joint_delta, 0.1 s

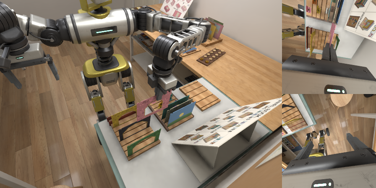R joints -5 119 29 126 -54 89 -135, 298 -286 340, 0 0 -100, 0 -100 0, 110. L joints 96 30 -82 92 95 -100 -19, 462 110 264, 0 0 -100, 99 13 0, 1. Torso joints 436. Base. Camera 795 -110 700, -62 27 -73, 38 92 2

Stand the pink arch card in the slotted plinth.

L492595514596511489502499 B500500500
